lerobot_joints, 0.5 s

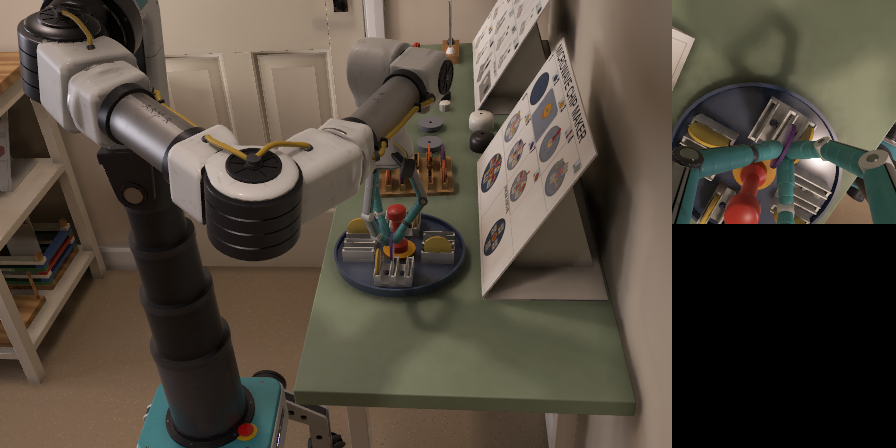R joints 76 45 -83 111 -101 90 69, 430 -118 954, 0 0 -100, -100 6 0, 2, tips 0 -8 200, 5 5 200, -6 5 199. Torso joints 430. Base. Camera 498 -1119 1680, -12 81 -57, 99 9 -9
{"j1.pos": 76.1, "j2.pos": 45.0, "j3.pos": -83.2, "j4.pos": 110.8, "j5.pos": -100.9, "j6.pos": 90.5, "j7.pos": 68.6, "grip.pos": 1, "thumb_x.pos": 0.0, "thumb_y.pos": -7.7, "thumb_z.pos": 199.7, "index_x.pos": 5.3, "index_y.pos": 4.8, "index_z.pos": 199.5, "middle_x.pos": -5.9, "middle_y.pos": 5.1, "middle_z.pos": 198.8, "t1.pos": 430.1, "forward.pos": 0.0, "left.pos": 0.0, "turn_left.pos": 0.0}

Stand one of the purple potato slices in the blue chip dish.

{"j1.pos": 75.1, "j2.pos": 44.9, "j3.pos": -83.5, "j4.pos": 110.0, "j5.pos": -101.5, "j6.pos": 89.6, "j7.pos": 69.3, "grip.pos": 0, "thumb_x.pos": 0.0, "thumb_y.pos": -0.7, "thumb_z.pos": 197.4, "index_x.pos": 0.9, "index_y.pos": -0.9, "index_z.pos": 197.3, "middle_x.pos": -1.1, "middle_y.pos": 0.9, "middle_z.pos": 196.5, "t1.pos": 430.1, "forward.pos": 0.0, "left.pos": 0.0, "turn_left.pos": 0.0}
